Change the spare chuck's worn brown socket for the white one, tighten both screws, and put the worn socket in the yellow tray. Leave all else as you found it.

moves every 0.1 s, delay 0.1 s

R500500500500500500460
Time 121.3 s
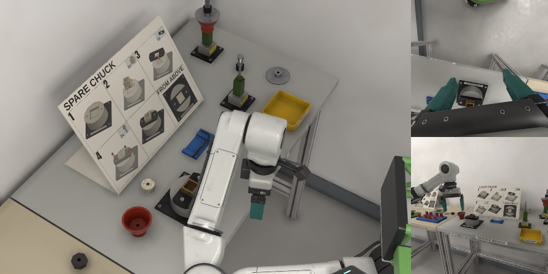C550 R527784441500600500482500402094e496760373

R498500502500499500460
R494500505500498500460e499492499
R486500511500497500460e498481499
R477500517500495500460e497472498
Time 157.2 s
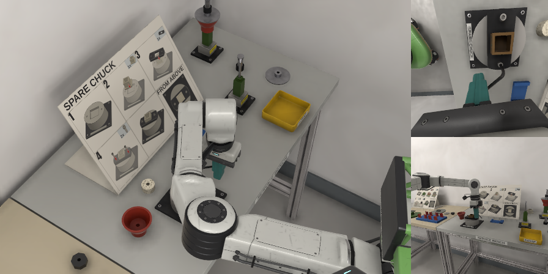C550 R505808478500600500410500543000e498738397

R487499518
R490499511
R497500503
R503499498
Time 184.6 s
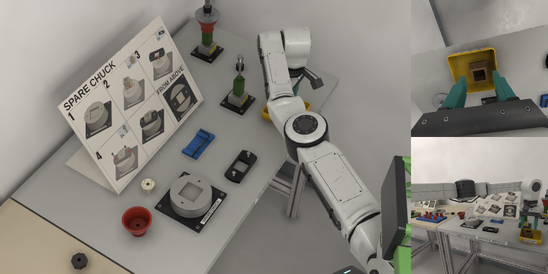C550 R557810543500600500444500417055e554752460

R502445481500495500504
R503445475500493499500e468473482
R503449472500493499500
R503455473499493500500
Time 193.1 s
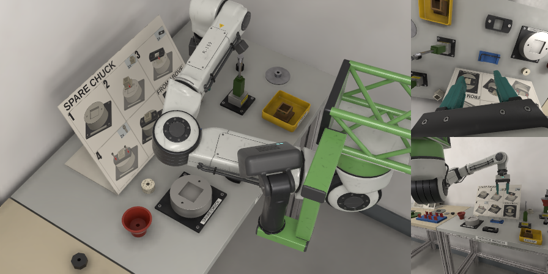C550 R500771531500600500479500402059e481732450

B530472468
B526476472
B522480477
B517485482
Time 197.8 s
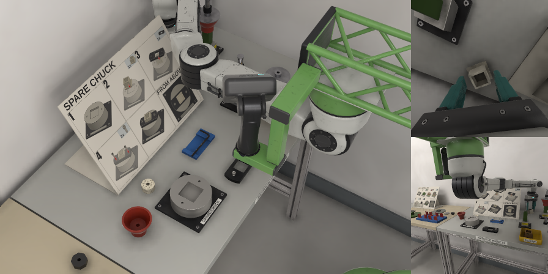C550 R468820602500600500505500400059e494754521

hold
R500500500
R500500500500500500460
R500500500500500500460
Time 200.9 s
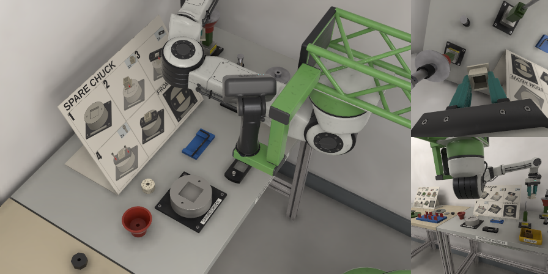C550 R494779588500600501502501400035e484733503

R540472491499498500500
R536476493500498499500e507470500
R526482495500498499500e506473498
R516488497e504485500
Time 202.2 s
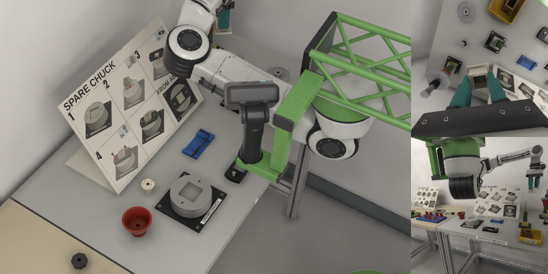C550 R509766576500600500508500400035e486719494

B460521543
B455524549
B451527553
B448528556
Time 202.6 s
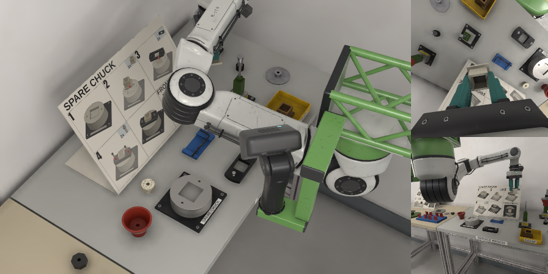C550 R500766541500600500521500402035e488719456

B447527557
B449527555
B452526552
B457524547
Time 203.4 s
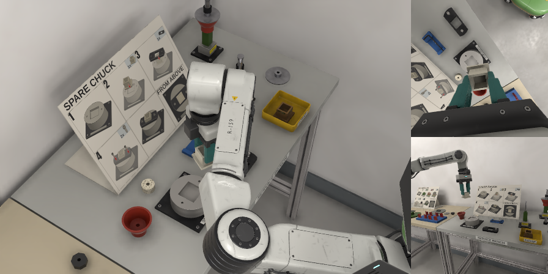C550 R497766458500600500549500413035e510719374

hold
hold
hold
hold
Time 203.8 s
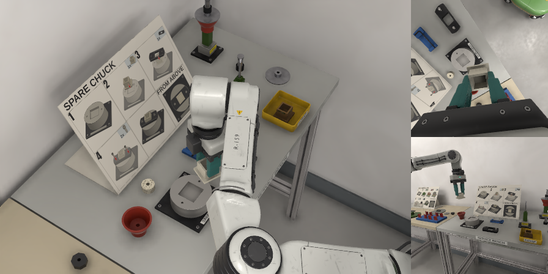C550 R498766451500600500551500414035e513719367

hold
R499504503500498500500 B500500500
R496511506500495500500
R492522512500491500500
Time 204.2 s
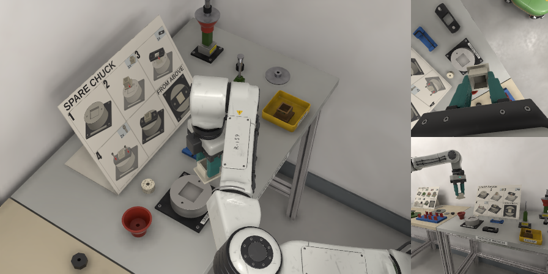C550 R498767451500600500553500415035e513720367

R489532518500487500500
R486541523500482500500
R484547526500480501500
R485548524500481501500
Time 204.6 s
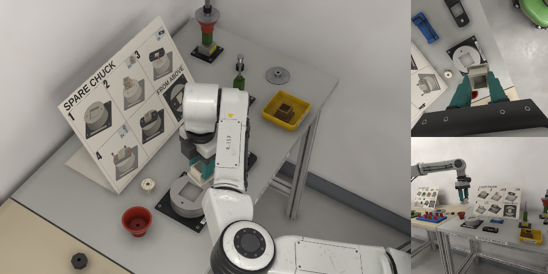C550 R493779458501600500568499426035e511726375

R488544520501485501500
R491538513501490501500
R495532507501494501500
R498524503
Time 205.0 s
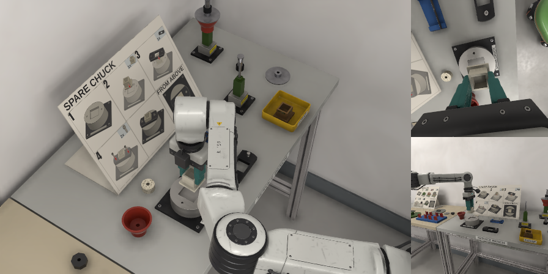C550 R488799467500600500582500443035e510736384

R500517501500499500500
R500508501
R500502500
hold
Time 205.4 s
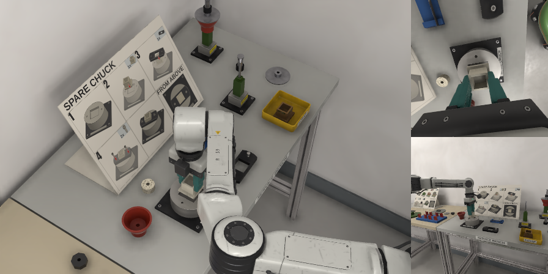C550 R487806468500600500584500445035e510740385

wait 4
R501499499
hold
R500500499
hold
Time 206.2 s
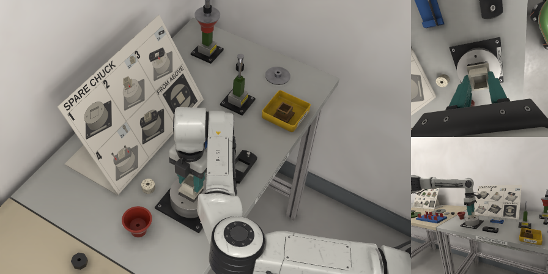C550 R487806467500600500584500445035e510740385

hold
R500502500
R500505500
R500508500
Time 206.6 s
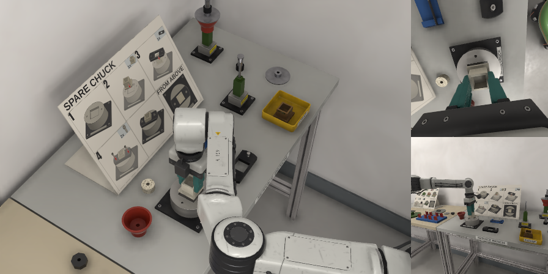C550 R487807467500600500584500445035e510741384

R500509500
R500509500
R500507500
R500504500
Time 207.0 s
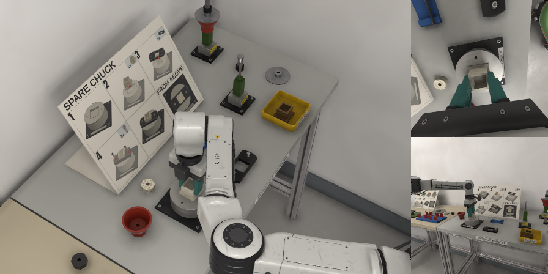C550 R487811467500600500584500446035e510743385

hold
hold
R501501500500500500515
hold
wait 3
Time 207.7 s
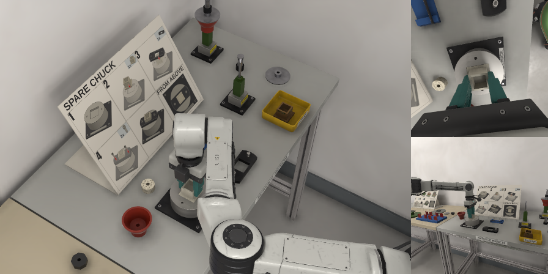C550 R487812467500600500584500446036e510743385

R500500500
hold
hold
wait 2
R500494500
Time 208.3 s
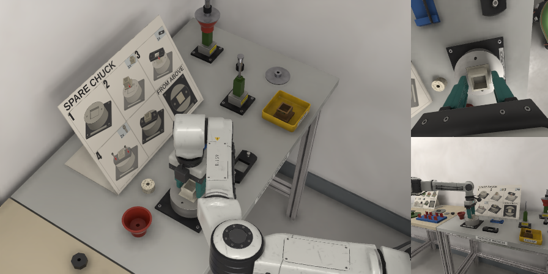C550 R487812467500600500584500445050e510743385

R501488501
R507482506
R515481512500500500514
R528486523
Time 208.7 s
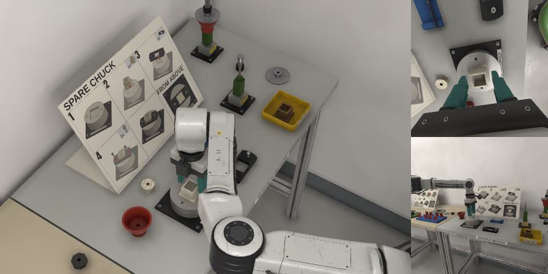C550 R489806469500600500584500446050e510741385

R538495532
R544499537
R544500537
R544500536
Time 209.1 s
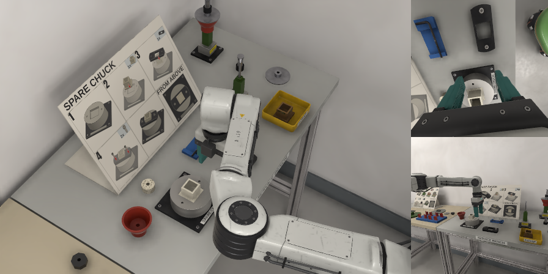C550 R505804482500600500584500446064e512739395

R541503534
R530513525
R518523515
R508522506
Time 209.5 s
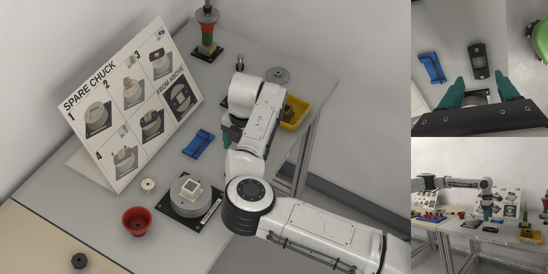C550 R521808494500600500584500445064e516740408

R503515502
R500507500
R500503500
hold
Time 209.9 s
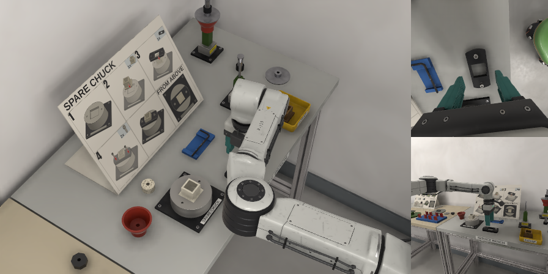C550 R522814495500600500584500446064e517744410

hold
R500504500
R500509500
R500515500
R500519501
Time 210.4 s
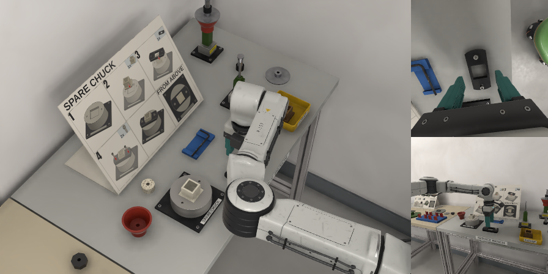C550 R522816495500600500584500446064e517745410

R500521501
R500519500
R500514500
R500510500
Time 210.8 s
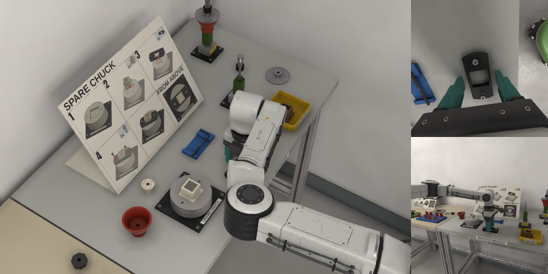C550 R522825496500600500584500445064e518750411

R500506499
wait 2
R500499500500500500460
R500499500500500500460
R500499500500500500460
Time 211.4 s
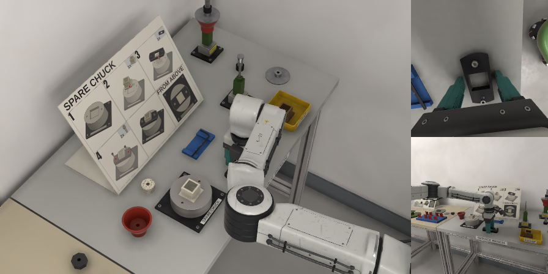C550 R522827496500600500584500445064e518751411

hold
R500500500500500500460
R500500500500500500460
R501500500500500500490
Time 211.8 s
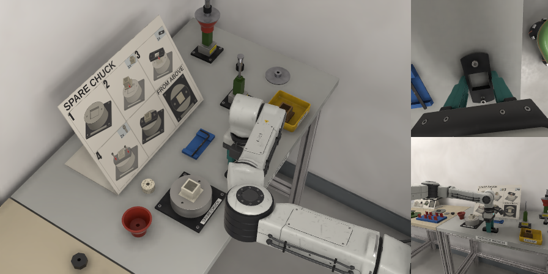C550 R522827496500600500584500445049e518751411

R500500500500500500490
R500500500500500500490
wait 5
R500494500
R501486500
R500472500e498489497
R499460500
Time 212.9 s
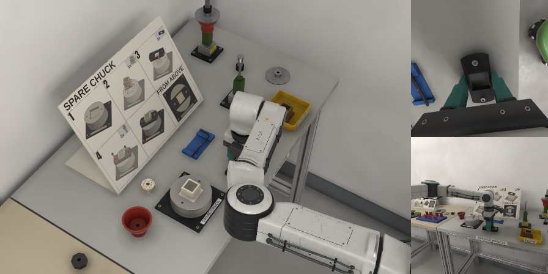C550 R522823496500600500584500445048e518750411

R496450497
R491448492
R475464479
R461483468
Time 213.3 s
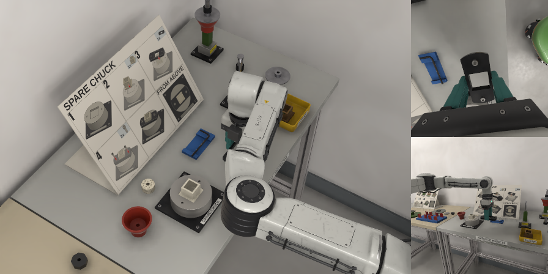C550 R519804493500600500584500445048e516740408

R454495462
R455498461
R457499463
R460499466
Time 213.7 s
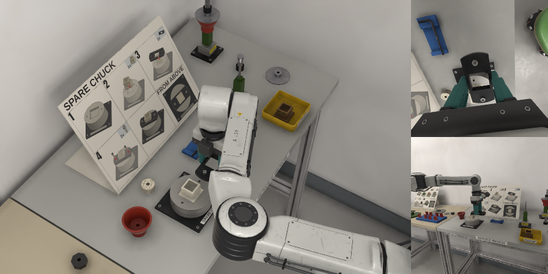C550 R499802477500600500584500445048e512738394

R469503474
R479507482
R490510491
R497510497
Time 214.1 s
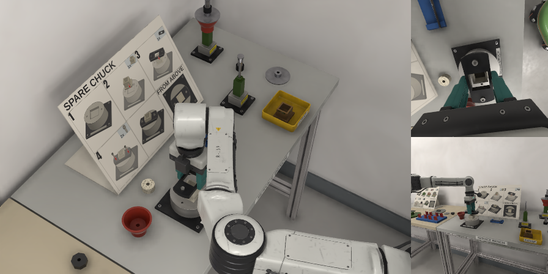C550 R487804468500600500584500445048e510739385

R500506500
R501501501
hold
hold
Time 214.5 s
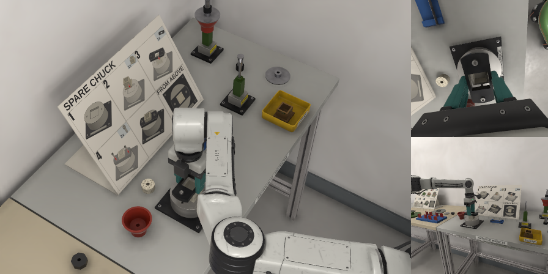C550 R487807467500600500584500445048e510741385

hold
R500501500
R500503500
R500504500
R500503500
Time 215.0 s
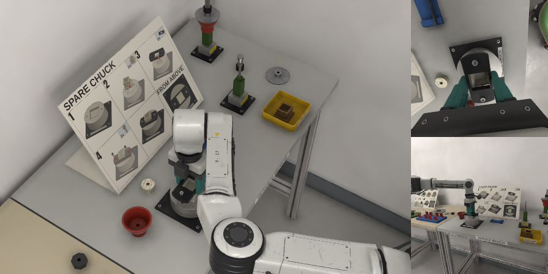C550 R487808468500600500584500445048e510741385

hold
hold
R501499499
hold
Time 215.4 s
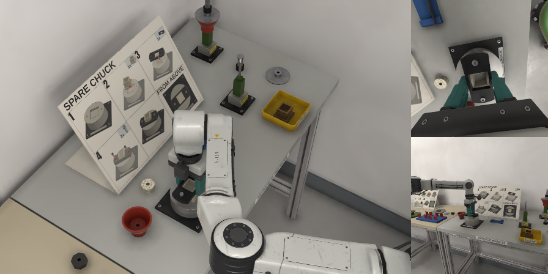C550 R487809468500600500584500445048e510742385

hold
hold
R500504500
R500509501
R500510501
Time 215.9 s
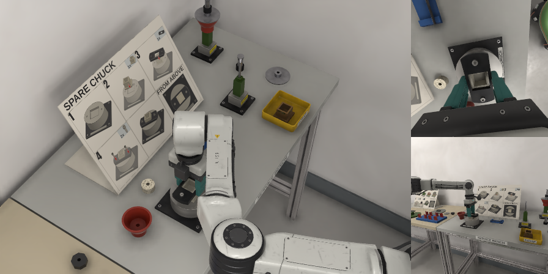C550 R487810467500600500584500445048e510743385

R500508500
R500506500
R500504500
hold
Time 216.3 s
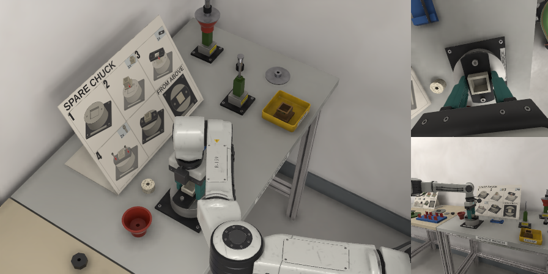C550 R487814467500600500584500445048e510745385

hold
hold
R500500500500500500510
hold
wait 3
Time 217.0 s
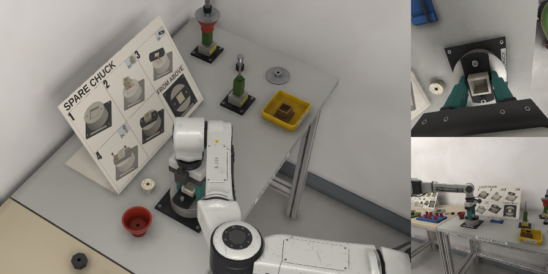C550 R487815468500600500584500445051e510745385

hold
R501500500
hold
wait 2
R500493500
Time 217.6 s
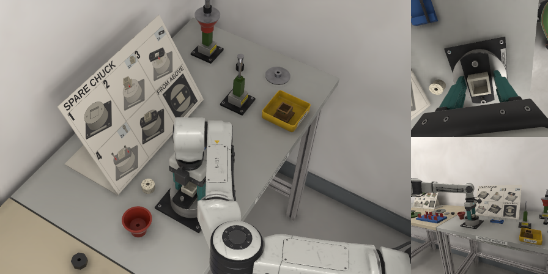C550 R487815468500600500584500445058e510745385

R500486501
R501477506501500502500
R504473516503500505460
R508480535506500510460
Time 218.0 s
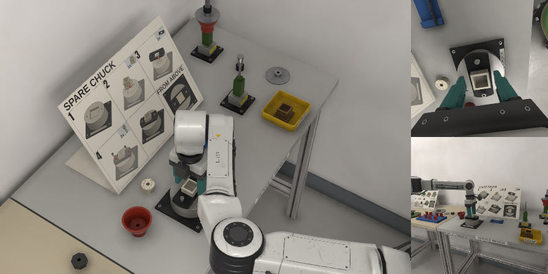C550 R487808469498600501584502446058e510742385

R511492553510500515460
R513498562511500518500
R514499563512500519460e508507534
R513505559511500518465e509513534
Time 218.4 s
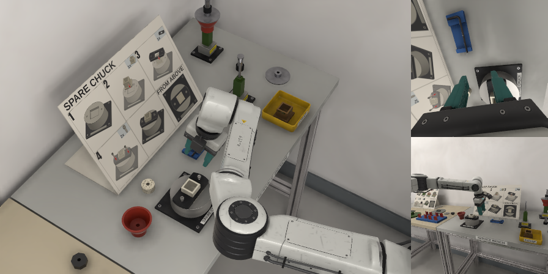C550 R492804492477596515581527448044e512740395

R511513551510500515500
R508524536507500511500
R504532520505501506500
R501528508
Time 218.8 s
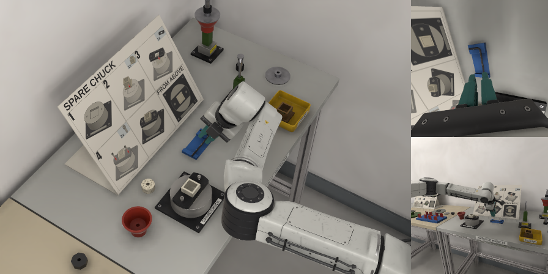C550 R497812510460588526573548452013e517746409

R500519502501500501500
R500510500
hold
hold
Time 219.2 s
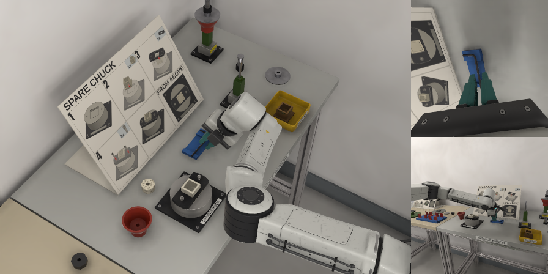C550 R497819512459587527573550453013e518752411

hold
R497504501
R494509503500501500500
R493511504
R494510503500501501500
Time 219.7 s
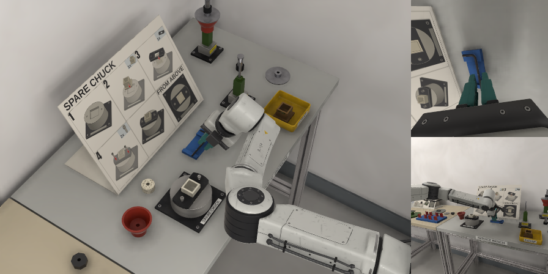C550 R496821512459587528572550452013e518753412

R495509503
R496507503
R498504502
hold
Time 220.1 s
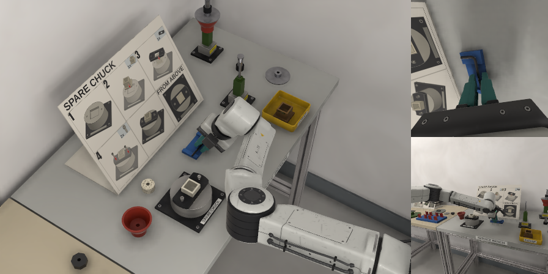C550 R494825514458586528572550452013e519756413

R500501500500500499487
hold
hold
hold
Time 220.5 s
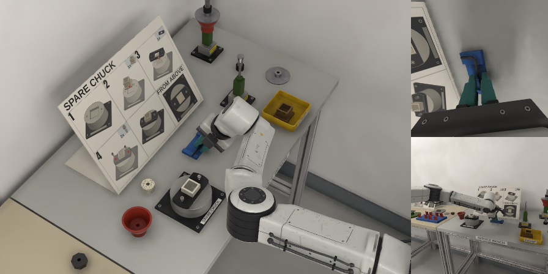C550 R494825514459587528572549451013e519756413

hold
hold
hold
hold
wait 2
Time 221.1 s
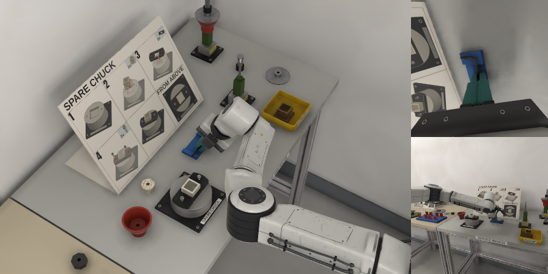C550 R493825514459587528572550452004e519756413

R500495500
R500487500
R500473500
R500465498501499500500
R502464489508492495500
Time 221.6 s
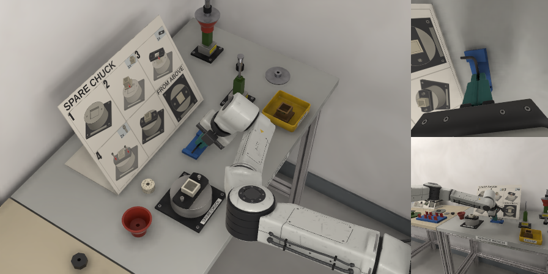C550 R493819514459587528572550452004e519753413

R505469479515485489500
R506485469521477483500
R509501465525472478500
R509507464527470475500
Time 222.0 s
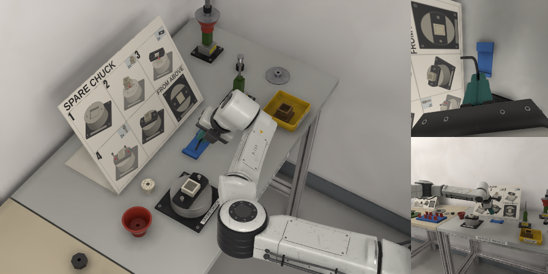C550 R495807505465586537586545477004e513751398

R509503466526470473500
R507499467525471471500
R506496468523472469500
R504493468522473467500
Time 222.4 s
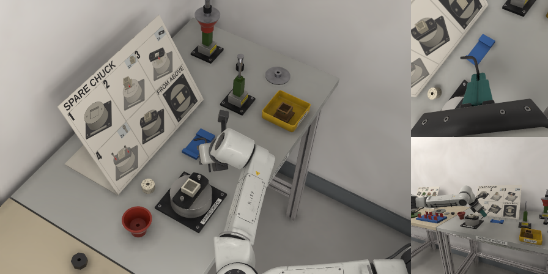C550 R498809491478580556595506529004e513771373

R501490468520475466500
R498486467519476464500
R496484466518477463500
R492483465516479462500
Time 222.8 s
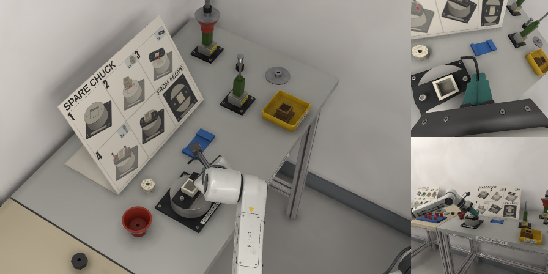C550 R499804477491568573566449555004e523790354

R489484465515482463500
R490490471511486470500
R492497479508491478500
R496505489504495488500
